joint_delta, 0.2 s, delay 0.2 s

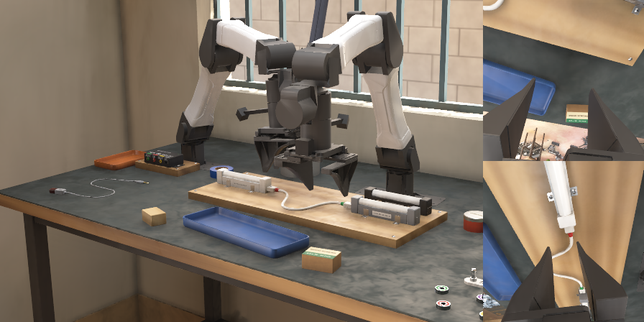R joints 65 37 63 74 89 -19, 248 69 887, 4 10 -99, -99 12 -2, 36. L joints 1 24 78 77 90 -2, 396 297 906, 0 0 -100, 5 100 0, 75. Camera 1721 1017 1350, -79 -55 -25, -57 82 -3

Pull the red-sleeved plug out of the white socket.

R515520478498499471497
